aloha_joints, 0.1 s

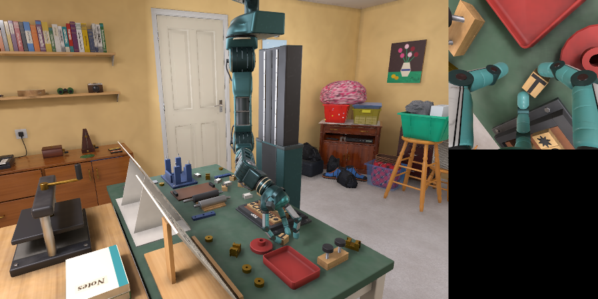R joints -61 5 84 60 -52 109, 180 438 33, -15 41 -90, 30 -85 -44, 48, tips 0 -32 153, 27 16 152, -28 16 152. Torso joints 792. Base. Camera 695 1041 526, -43 -86 -26, -89 45 -3
[-1.069, 0.082, 1.471, 1.041, -0.912, 1.904, 0.32, 0.000, -0.032, 0.153, 0.027, 0.016, 0.152, -0.028, 0.016, 0.152, 0.792, 0.000, 0.000, 0.000]

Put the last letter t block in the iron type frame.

[-1.069, 0.083, 1.472, 1.040, -0.912, 1.905, 0.27, 0.000, -0.027, 0.153, 0.025, 0.014, 0.152, -0.024, 0.014, 0.152, 0.792, 0.000, 0.000, 0.000]
